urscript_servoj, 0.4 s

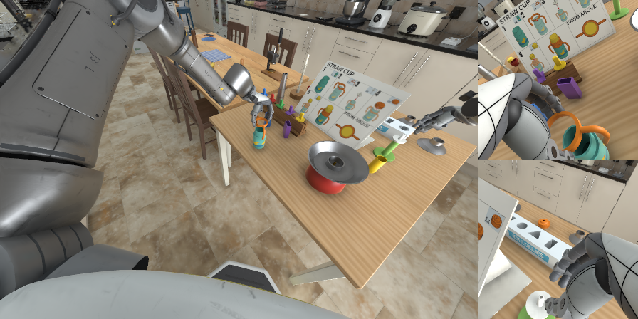R joints 48 67 -33 69 69 -57 44, 775 -584 933, 17 34 -92, 87 -49 -2, 23, tips 15 31 134, 25 70 135, 7 71 135, -11 43 71. L joints 114 34 -143 88 44 8 93, 738 41 901, -5 -5 -100, -74 67 0, 54, tips 13 -14 134, 26 -84 135, 6 -85 135, -11 -47 60. Torso joints 650. Base. Head 12 50. Camera 133 14 1344, 63 13 -77, 21 -98 0
servoj([0.8341, 1.1666, -0.5800, 1.2037, 1.2023, -0.9878, 0.7707]) # right
rq_move(198) # right
set_thumb([0.015, 0.031, 0.134]) # right
set_index([0.025, 0.070, 0.135]) # right
set_middle([0.007, 0.071, 0.135]) # right
set_ring([-0.011, 0.043, 0.071]) # right
servoj([1.9842, 0.5915, -2.5030, 1.5415, 0.7673, 0.1402, 1.6251]) # left
rq_move(122) # left
set_thumb([0.013, -0.014, 0.134]) # left
set_index([0.026, -0.084, 0.135]) # left
set_middle([0.006, -0.085, 0.135]) # left
set_ring([-0.011, -0.047, 0.060]) # left
set_torso([0.650])
set_base([0.000, 0.000, 0.0000])
set_head([0.2078, 0.8680])

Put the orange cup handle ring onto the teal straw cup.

servoj([0.8380, 1.1556, -0.5870, 1.1843, 1.1786, -0.9690, 0.7720]) # right
set_thumb([0.015, 0.032, 0.134]) # right
set_middle([0.007, 0.070, 0.136]) # right
servoj([1.9660, 0.5954, -2.4859, 1.5420, 0.7696, 0.1234, 1.6088]) # left
rq_move(158) # left
set_thumb([0.013, -0.030, 0.132]) # left
set_index([0.025, -0.076, 0.134]) # left
set_middle([0.006, -0.078, 0.134]) # left
set_ring([-0.011, -0.046, 0.060]) # left
set_base([0.000, 0.000, -0.0001])
